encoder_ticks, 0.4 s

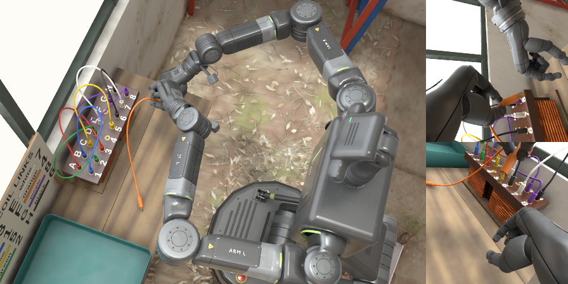R joints 72 55 -81 94 97 -36 -3, 530 -177 88, -7 33 -94, 81 57 14, 8, tips 15 30 124, 15 63 125, 7 43 75, -10 40 66, -22 39 59. L joints 97 13 -94 95 40 -50 18, 564 -112 226, 66 7 -75, -27 95 -15, 0, tips 15 -36 124, 16 -54 126, 7 -44 66, -10 -42 59, -22 -40 53. Torso joints 256. Base. Camera 341 439 1509, 1 -35 -94, -94 -32 10
2865,2679,1132,3119,3148,1635,2018,8,15,30,124,15,63,125,7,43,75,-10,40,66,-22,39,59,3148,2194,978,3128,2502,1477,2255,0,15,-36,124,16,-54,126,7,-44,66,-10,-42,59,-22,-40,53,256,0,0,2048

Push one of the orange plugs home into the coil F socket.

2894,2625,1130,3094,3134,1586,1947,8,15,30,124,15,63,125,6,43,74,-10,40,66,-22,39,59,3196,2252,900,3084,2569,1643,2034,0,15,-42,123,17,-48,124,7,-44,67,-10,-42,59,-21,-40,54,257,0,0,2048
